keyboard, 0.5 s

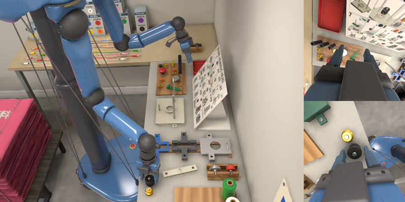R -118 1139 668, -5 99 -16, -95 0 31, 58. L 127 952 1332, 26 97 0, 2 0 -100, 64. Base. Camera 1175, -6 69 72, 100 9 0

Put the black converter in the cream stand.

R> f5 x26
